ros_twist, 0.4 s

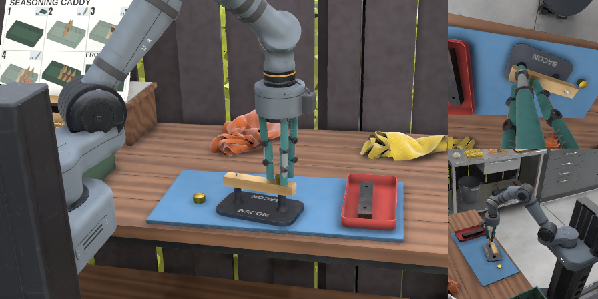R 444 -326 104, 0 0 -100, -80 61 0, 34. Camera -795 -570 674, 89 26 -37, 26 -96 -5

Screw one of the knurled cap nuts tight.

twist: {linear: {x: 0.000, y: 0.000, z: 0.000}, angular: {x: 0.01, y: 0.00, z: 2.18}}
gripper: {position: 0.034}
